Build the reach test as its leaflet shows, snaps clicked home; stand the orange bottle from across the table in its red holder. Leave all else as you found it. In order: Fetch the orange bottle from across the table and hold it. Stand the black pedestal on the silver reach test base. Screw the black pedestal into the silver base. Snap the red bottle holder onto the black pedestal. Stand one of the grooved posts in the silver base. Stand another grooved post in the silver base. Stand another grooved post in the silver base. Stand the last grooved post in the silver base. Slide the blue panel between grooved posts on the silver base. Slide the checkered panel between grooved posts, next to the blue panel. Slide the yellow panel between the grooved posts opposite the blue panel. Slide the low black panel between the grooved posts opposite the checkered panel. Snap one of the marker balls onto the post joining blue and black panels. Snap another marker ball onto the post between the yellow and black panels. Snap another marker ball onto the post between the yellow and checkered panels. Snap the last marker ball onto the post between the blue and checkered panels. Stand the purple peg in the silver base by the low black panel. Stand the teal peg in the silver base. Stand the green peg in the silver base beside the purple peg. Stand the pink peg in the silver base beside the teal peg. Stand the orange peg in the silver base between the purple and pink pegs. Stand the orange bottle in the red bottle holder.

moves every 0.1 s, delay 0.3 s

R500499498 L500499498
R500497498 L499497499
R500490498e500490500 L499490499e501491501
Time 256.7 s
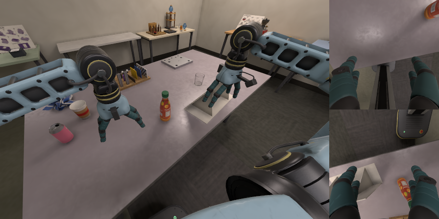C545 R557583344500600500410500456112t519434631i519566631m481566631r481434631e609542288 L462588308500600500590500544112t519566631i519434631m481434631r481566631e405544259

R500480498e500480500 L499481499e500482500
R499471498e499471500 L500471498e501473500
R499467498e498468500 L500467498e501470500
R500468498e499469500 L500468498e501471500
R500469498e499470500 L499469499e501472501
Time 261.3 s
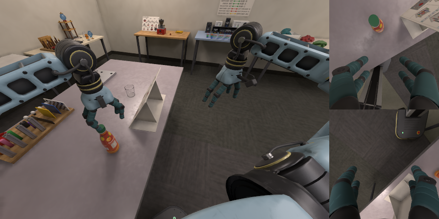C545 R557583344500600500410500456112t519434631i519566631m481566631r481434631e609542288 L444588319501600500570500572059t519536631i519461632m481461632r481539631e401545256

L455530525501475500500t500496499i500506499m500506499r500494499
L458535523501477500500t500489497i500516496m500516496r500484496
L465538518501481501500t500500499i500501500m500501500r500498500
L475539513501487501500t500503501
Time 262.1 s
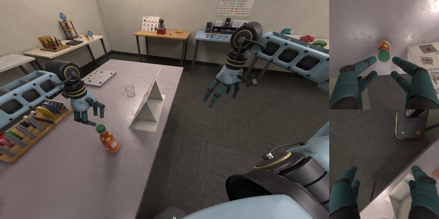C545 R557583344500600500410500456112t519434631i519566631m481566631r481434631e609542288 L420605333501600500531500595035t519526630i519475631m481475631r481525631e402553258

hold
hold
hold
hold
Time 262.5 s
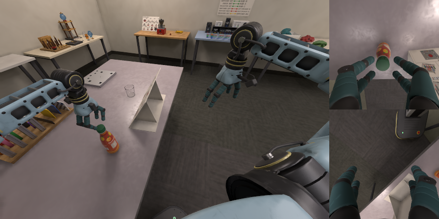C545 R557583344500600500410500456112t519434631i519566631m481566631r481434631e609542288 L419612334500600500528500596040t519528631i519472631m481472631r481528631e402556259

hold
hold
L499499497
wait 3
L500499498
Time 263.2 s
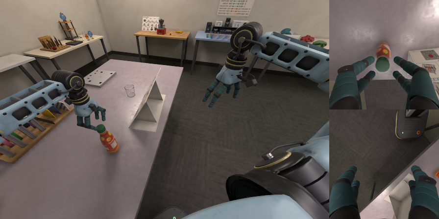C545 R557583344500600500410500456112t519434631i519566631m481566631r481434631e609542288 L419613334500600500528500596040t519528631i519472631m481472631r481528631e402556258

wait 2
L505504495
L509509493499500500500
L509518493
L506523495
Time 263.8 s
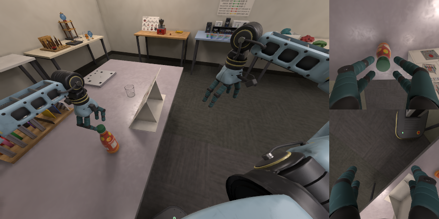C545 R557583344500600500410500456112t519434631i519566631m481566631r481434631e609542288 L419613333500600500528500596040t519528631i519472631m481472631r481528631e401556258

L503523496
L501518497
L500511498
hold
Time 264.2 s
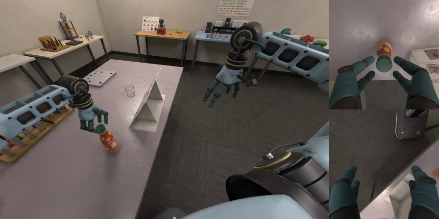C545 R557583344500600500410500456112t519434631i519566631m481566631r481434631e609542288 L421618332500600499528501596040t519528631i519472631m481472631r481528631e401558258

hold
hold
hold
Lt500488500i500511500m500511500r500488500
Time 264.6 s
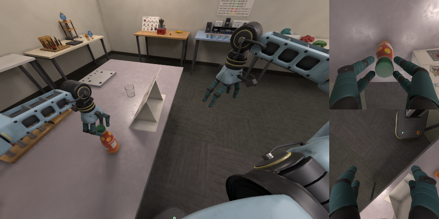C545 R557583344500600500410500456112t519434631i519566631m481566631r481434631e609542288 L421622332500600499528501596040t519528631i519472631m481472631r481528631e401560258

Li500512500m500512500
Lt500492500i500512500m500512500r500489500
Lt500499500i500505500m500505500
Lt500494498i500506498m500505498r500494498
Lt500485494i500517492m500516493r500482492
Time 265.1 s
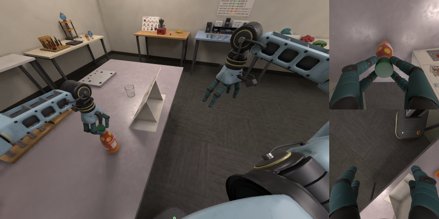C545 R557583344500600500410500456112t519434631i519566631m481566631r481434631e609542288 L421622332500600499528501596021t519519632i519481631m481482631r481518631e401560258

Lt500480491i500526487m500524488r500474487
hold
Li500526487m500523488
Li500527487m500522489
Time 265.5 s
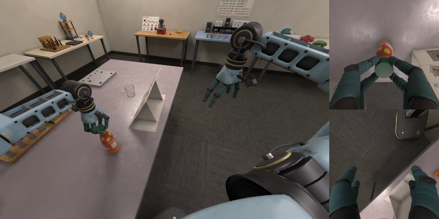C545 R557583344500600500410500456112t519434631i519566631m481566631r481434631e609542288 L421622332500600499528501596017t519516631i519483631m481485630r481515630e401560258

L500495498
L500488498
L500477498
L499464498t499480491i500530484m500525487r500475486
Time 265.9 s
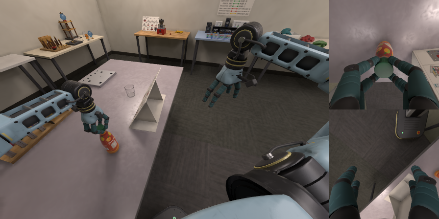C545 R557583343500600500410500456112t519434631i519566631m481566631r481434631e609542288 L421622332500600499528501596016t519516630i519483631m481486630r481513630e401560258

L499450496t499478489i500533480m500528483r500472483
L500439492t499476487i500536477m500531481r500469480
L500433483r500469481
L500432472t499476488i500536478
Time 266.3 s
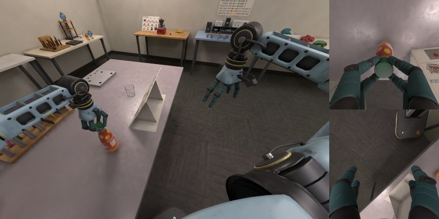C545 R558583343500600500410500456112t519434631i519566631m481566631r481434631e609542288 L421615332500600499528501596016t519515630i519483631m481486630r481513630e401558258

L500437459r500470482
L500445447
L500455437e470482459
L500465429e469486454
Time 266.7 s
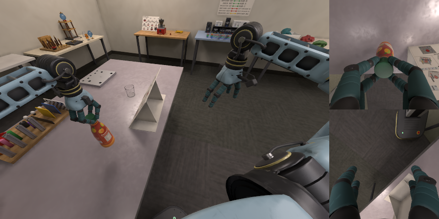C545 R557583343500600499410500456112t519434631i519566631m481566631r481434631e609542288 L421596327500600500528500596015t520515630i519483630m481487629r481512629e398550255

L501472426e470492451
L501476424e473494449
L501479428
L500481435
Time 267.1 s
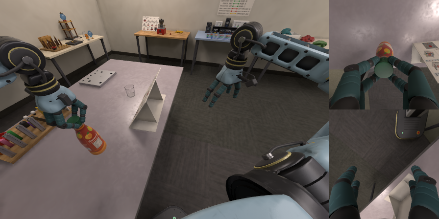C545 R558583344500600499410499456112t519434631i519566631m481566631r481434631e609542288 L422583309500600501528499596015t520515630i519483630m481487629r481512629e389544243

L500485447
L500488460
L500492472
L501494482
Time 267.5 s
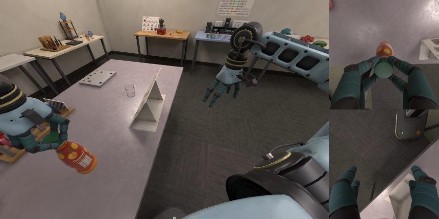C545 R558583344500600499410500456112t519434631i519566631m481566631r481434631e609542289 L422577288500600501528499596015t520515630i519483630m481487629r481512629e382542228

Li501536477m501530482r501471482
L501497494
hold
hold
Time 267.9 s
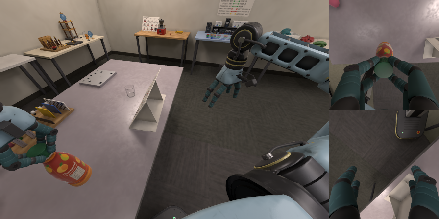C545 R558583344500600500410500456112t519434631i519566631m481566631r481434631e609542289 L422575280500600500528500596015t520515630i519483630m481487629r481512629e379543221

hold
Li501536477m501529482r501471483
Li501536476m501529482r501471482
Li501536476m501529482r501471482 B499501499
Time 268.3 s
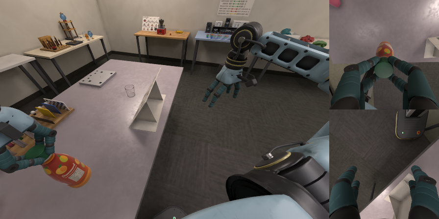C545 R558583344500600500410500456112t519434631i519566631m481566631r481434631e609542289 L422574279500600499528501596015t520515630i519483630m481487629r481512629e379543220

Lt498477488i501536476m501529482r501471482 B497501499
Li501536476m501529482r501471482 B496501498
Li501536476m501529482r501471482 B495502498
Li501536476m501529482r501471483 B495502497
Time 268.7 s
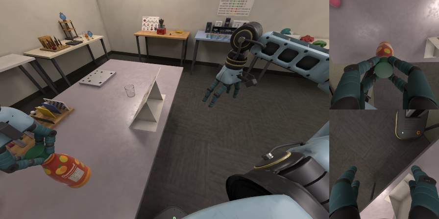C545 R558583344500600499410500456112t519434631i519566631m481566631r481434631e609542288 L422574279500600499528501596015t520515630i519483630m481487629r481512629e379543220

Li501536476m502529482r502471483 B494502497
Li501536476m502529482r502471483 B493503497
Li501536476m502529482r502471482 B492503497
Li502536476m502529482r502471482 B492503496
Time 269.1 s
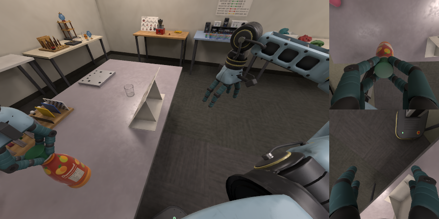C545 R558582344500600500410500456112t519434631i519566631m481566631r481434631e609542289 L422574279500600499528501596015t519515630i519483630m481487629r481512629e379543221

Li502536476m502529482r502471482 B491504496
Li502537476m502529482r502471483 B490504496
Li502537476m502529482r502471483 B490504495
Li502537476m502529482r502471483 B490504495
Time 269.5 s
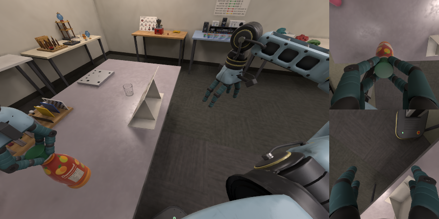C545 R558583344500600500410500456112t519434631i519566631m481566631r481434631e609542288 L422574279500600499528501596015t519515630i519483630m481487629r481512629e379543220

Li502537476m502529483r502471483 B490504495
Li502537476m502529483r502471483 B490504496
Li502537476m502529483r502471483 B490504495
Li502537476m502529483r502471483 B490504495
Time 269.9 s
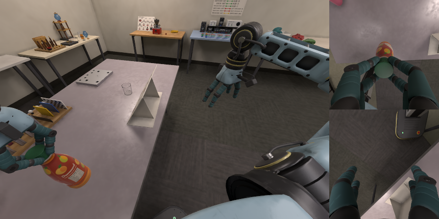C545 R558583344500600500410500456112t519434631i519566631m481566631r481434631e609542289 L422574279500600499528501596015t519515630i519483630m481487629r481512629e379543221

Li502537476m502529482r502471483 B490504495
Li502537476m502529482r502471483 B490504496
Li502537475m502529482r502471483 B491504496
Li502537475m502529482r502472483 B492503496
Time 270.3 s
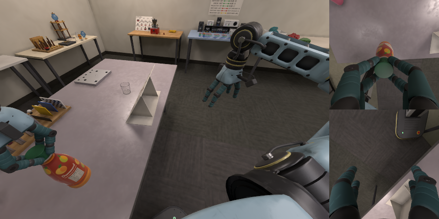C545 R558583344500600500410500456112t519434631i519566631m481566631r481434631e609542289 L422574279500600499528501596015t519515630i519483630m481487629r481512629e379543220

Li502537475m502529482r502472483 B492503496
L500498499i502537475m502529482r502472483 B493503497
Li502537475m502529482r502472483 B494503497
Li502537475m502529482r502472483 B495502498
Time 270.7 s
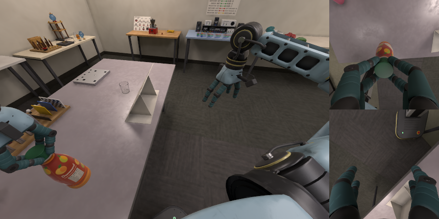C545 R558583344500600500410500456112t519434631i519566631m481566631r481434631e609542289 L422574279500600499528501596015t519515630i519483630m481487629r481512629e379543220

Li502537475m502529482r502472483 B495501498
Li502537475m502529482r502472483 B496501499
Li502537475m502529482r502472483 B497501499
Li502537475m502529482r502472483
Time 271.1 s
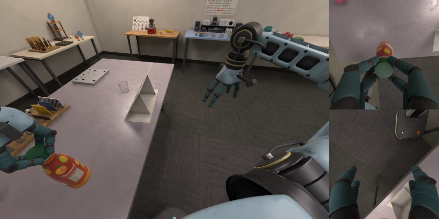C545 R558582344500600500410500456112t519434631i519566631m481566631r481434631e609542289 L422574279500600499528501596015t519515630i519483630m481487629r481512629e379543220

Lt498477489i502537475m502529482r502472483
Li502537475m502529483r502472484 B499500499
Li502537475m502529483r503472484 B498501499
Li502537475m503529482r503472483 B498501499
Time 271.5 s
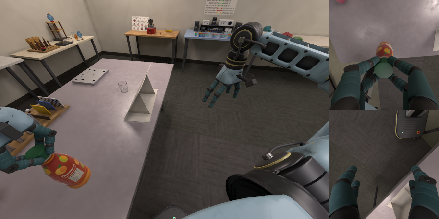C545 R557583344500600500410500456112t519434631i519566631m481566631r481434631e609542289 L422574279500600499528501596015t519515630i519483630m481487629r481512629e379543221

Li502537475m503529482r503471483 B497502498
Li502537475m503529483r503471483 B495502498
Li502537475m503529483r503472483 B494502497
Li502537475m503529483r503472483 B494502497
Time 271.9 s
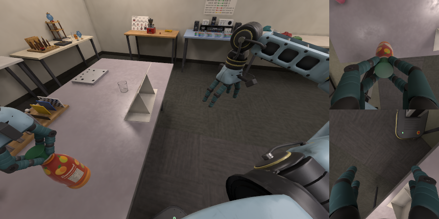C545 R558583344500600500410500456112t519434631i519566631m481566631r481434631e609542288 L422574279500600499528501596016t519516630i519484630m481487629r481512630e379543220

Li502537475m503529483r503472483 B493503497
Lt498476488i502537475m503529483r503472483 B492503497
Li502537474m503529482r503472483 B491503496
Li502537474m503529482r503472483 B491504496
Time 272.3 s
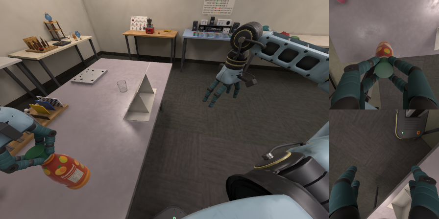C545 R558583344500600500410500456112t519434631i519566631m481566631r481434631e609542289 L422574279500600499528501596016t519516630i519484630m481488629r481512630e379543221

Li502537474m503529482r503472483 B490504495
Li503537475m503529483r503472483 B490504495
Li503537475m503529483r503472483 B490504495
Li503537475m503529483r503472483 B490504496
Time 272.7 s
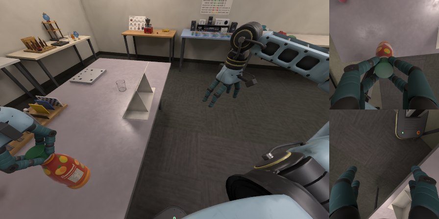C545 R558583344500600500410500456112t519434631i519566631m481566631r481434631e609542289 L422574279500600499528501596016t519516630i519484630m481488629r481512630e379543220

Li503537474m503529482r503472483 B490504496
Li503537474m503529483r503472483 B490504495
Li503537474m503529483r503472483 B490504495
Li503537474m503529483r503472483 B490504495
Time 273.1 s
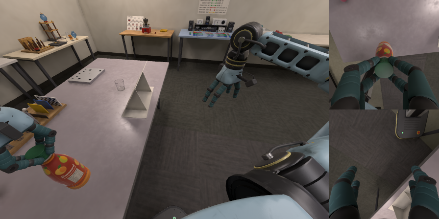C545 R558583344500600500410500456112t519434631i519566631m481566631r481434631e609542289 L422574279500600499528501596016t519516630i519484630m481487629r481512630e379543220

Li503537474m503529483r503472483 B490504496
Li503537474m503529483r503472483 B491504496
Li503537474m503529483r503472483 B492503496
Li503537474m503529483r503472483 B492503496
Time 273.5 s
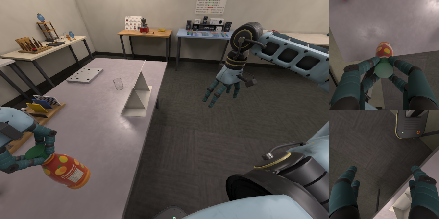C545 R558583344500600500410500456112t519434631i519566631m481566631r481434631e609542289 L422574279500600499528501596016t519516630i519484630m481487629r481512630e379543221

Li503537474m503529483r503472483 B493503497
Li503537474m503529483r503472483 B494503497
Li503537474m503529483r503472484 B495502498
Li503537474m503529483r503472484 B495501498
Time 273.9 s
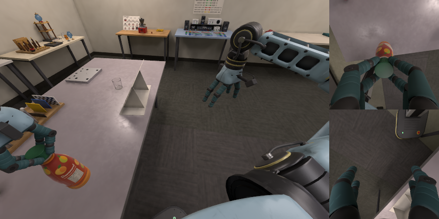C545 R558583344500600500410500456112t519434631i519566631m481566631r481434631e609542289 L422574279500600499528501596016t519516630i519484630m481487629r481512630e379543220

Li503537474m503529483r503472484 B496501499
Li503537474m503529483r503472483 B498501499
Li503537474m503529483r503472483
Li503537474m503529483r503472483 B499500499
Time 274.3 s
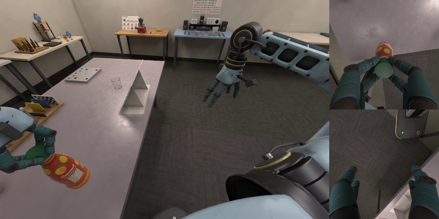C545 R558583344500600500410500456112t519434631i519566631m481566631r481434631e609542289 L422574279500600499528501596015t519516630i519484630m481488629r481512630e379543221

Li503537474m503529483r503472483
Li503537474m503529483r503472483 B498501499
Li503537474m503529483r503472483 B497502499
Li503537474m503528483r503472484 B496502498
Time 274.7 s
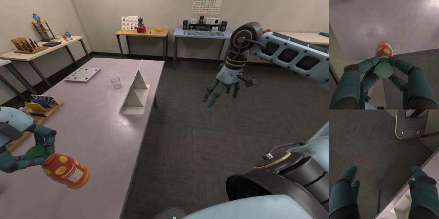C545 R558583344500600499410500456112t519434631i519566631m481566631r481434631e609542289 L422574279500600499528501596015t519516630i519484630m481488629r481512630e379543220

Li503537474m503528483r503472484 B496502498
Li503537474m503528483r503472484 B495502498
Li503537474m503528483r503472483 B493502497
Li503537474m503528483r503472484 B492503496
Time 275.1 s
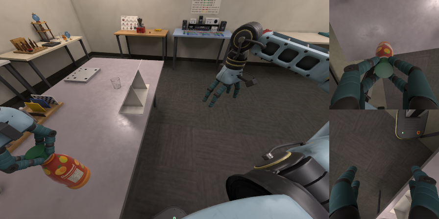C545 R558582344500600500410500456112t519434631i519566631m481566631r481434631e609542289 L422574279500600499528501596015t519516630i519484630m481487629r481512630e379543220

Li503537474m503528483r503472484 B492503496
Li503537474m503528483r503472484 B492503496
Li503537474m503528483r504472484 B491504496
Li503537474m503528483r504472484 B490504496
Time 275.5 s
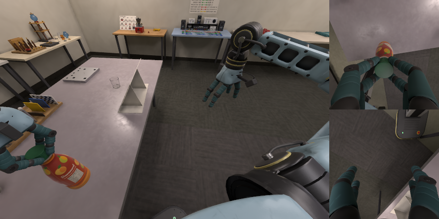C545 R558583344500600500410500456112t519434631i519566631m481566631r481434631e609542289 L422574279500600499528501596015t519516630i519484630m481487629r481512630e379543220

Li503537474m504528483r504472484 B490504496
Li503537474m504528483r504472484 B490504495
Li503537474m504528484r504472484 B490504495
Li503537474m504528484r504472484 B490504495
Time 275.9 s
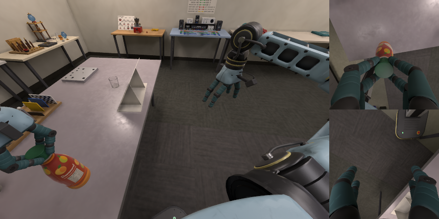C545 R558583344500600500410500456112t519434631i519566631m481566631r481434631e609542289 L422574279500600499528501596015t519516630i519484630m481487629r481512630e379543220

Li503537474m504528484r504472484 B490504496
Li503537474m504528484r504472484 B490504496
Li503537474m504528484r504472484 B490504496
Li503537474m504528484r504472484 B490504495
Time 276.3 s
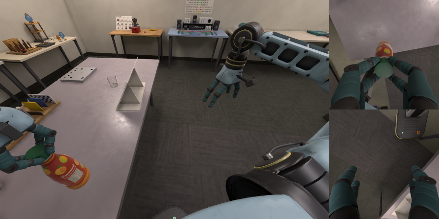C545 R557583344500600500410500456112t519434631i519566631m481566631r481434631e609542289 L422574279500600499528501596015t519516630i519484630m481487629r481512630e379543221

Li503537474m504528484r504472484 B491503495
Li503537473m504528483r504472484 B492503496
Li503537473m504528483r504472484 B493503497
Li503537474m504528484r504472484 B493503497
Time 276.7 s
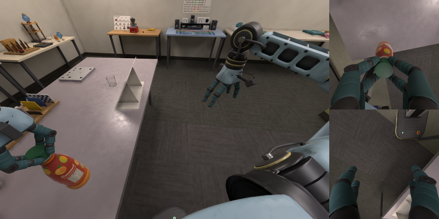C545 R558582344500600500410500456112t519434631i519566631m481566631r481434631e609542289 L422574279500600499528501596015t519516630i519484630m481487629r481512630e379543220

Li503537474m504528484r504472484 B494502497
Li503537474m504528484r504472484 B495502498
Li503537474m504528484r504472484 B496502498
Li503537474m504528484r504472484 B497501499
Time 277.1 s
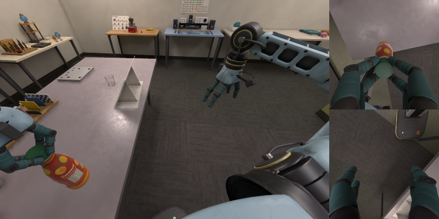C545 R558583344500600500410500456112t519434631i519566631m481566631r481434631e609542289 L422574279500600499528501596015t519516630i519484630m481487629r481512630e379543220

Li503537474m504528484r504472484 B498501499
Li503537474m504528484r504472484
Li503537474m504528484r504472484
Li503537474m504528484r504472484 B499500500
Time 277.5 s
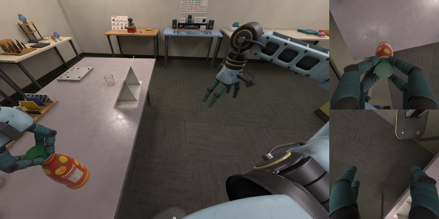C545 R558583344500600500410500456112t519434631i519566631m481566631r481434631e609542289 L422574279500600499528501596015t519516630i519484630m481487629r481512630e379543220

Li503537474m504528484r504472484 B498501499
Li503537474m504528484r504472484 B497501498
Li503537474m504528484r504472484 B496501498
Li503537474m504528484r504472484 B494502498
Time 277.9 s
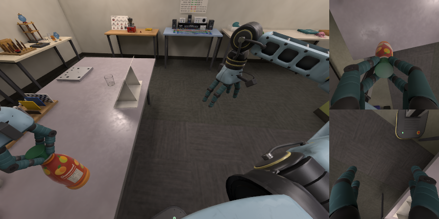C545 R558583344500600499410500456112t519434631i519566631m481566631r481434631e609542288 L422574279500600499528501596015t519516630i519484630m481487629r481512630e379543220

Li503537474m504528484r504472484 B494503497
Li503537474m504528484r504472484 B493503497
Li504537474m504528484r504472484 B492503497
Li504537474m504528484r504472484 B492503496
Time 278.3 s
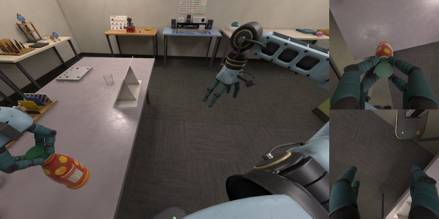C545 R557583344500600500410500456112t519434631i519566631m481566631r481434631e609542288 L422574279500600499528501596015t519516630i519484630m481487629r481512630e379543220

Li504537474m504528484r504472484 B492503496
Li504537474m504528484r504472484 B491504496
Li504537473m504528484r504472484 B490504496
Li504537473m504528484r504472484 B490504495
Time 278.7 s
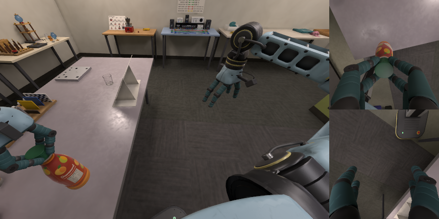C545 R558582344500600500410500456112t519434631i519566631m481566631r481434631e609542289 L422574279500600499528501596015t519516630i519484630m481487629r481512630e379543220

Li504537473m504528484r504472484 B489504495
Li504537473m504528484r504472484 B489504495
Li504537474m504528484r504472484 B490504495
Li504537474m504528484r504472484 B490504495
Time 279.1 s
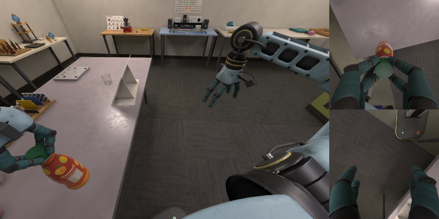C545 R558582344500600500410500456112t519434631i519566631m481566631r481434631e609542289 L422574279500600499528501596015t519516630i519484630m481487629r481512630e379543221

Li504537473m504528484r504472484 B490504496
Li504537473m504528484r504472484 B490504496
Li504537473m504528484r504472484 B491504496
Li504537473m504528484r504472484 B492503496
